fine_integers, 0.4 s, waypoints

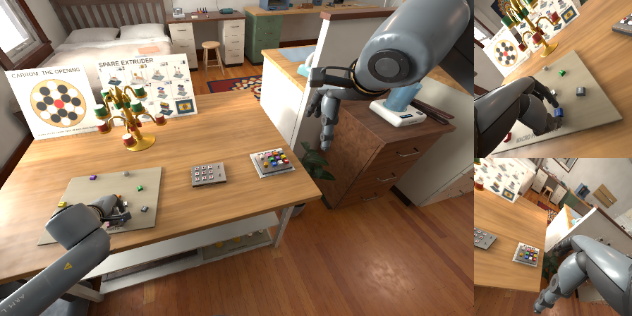R 493 -154 1142, 0 0 -100, 100 0 0, 96, tips 17 -13 122, 29 106 124, 6 107 125, -18 107 121. L 399 397 825, 4 2 -100, -88 -46 -4, 8, tips 17 -29 123, 25 -64 125, 6 -44 75, -13 -40 67. Camera 131 6 1406, 69 5 -72, 7 -100 0
49329,-15377,114185,-22205,-22210,5,9600,1685,-1268,12194,2906,10595,12350,560,10699,12462,-1797,10678,12109,39894,39742,82516,-26542,16057,-341,844,1703,-2888,12337,2505,-6394,12457,560,-4371,7462,-1310,-4011,6661

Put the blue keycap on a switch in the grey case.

49321,-15411,114180,-22182,-22232,6,9600,1682,-1267,12194,2905,10594,12350,560,10697,12462,-1797,10676,12109,39849,39731,82463,-26548,16053,-342,342,1707,-3296,12331,2505,-5994,12456,560,-4379,7376,-1316,-4016,6575
